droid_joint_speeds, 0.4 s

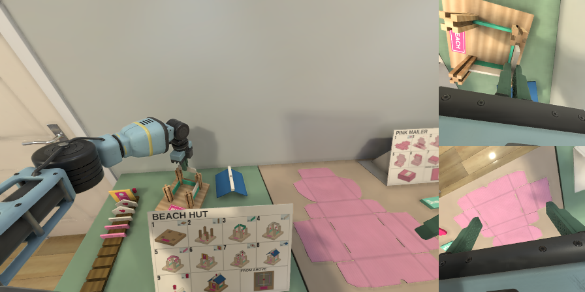R joints 11 80 28 122 92 -112 30, 324 -468 333, 1 -1 -100, 1 100 -1, 110. L joints 101 22 -97 55 90 -78 -68, 625 211 157, 0 0 -100, 98 -20 0, 5. Torso joints 470. Base. Head 5 38. Camera 158 8 661, 79 7 -62, 9 -100 0

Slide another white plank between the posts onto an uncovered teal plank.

[0.00, 0.00, 0.00, 0.00, 0.00, 0.00, 0.00, 0.00, -0.02, -0.02, -0.01, -0.04, -0.02, 0.01, -0.04, 1.00, 0.000, 0.000, 0.000, 0.000, 0.00, 0.00]
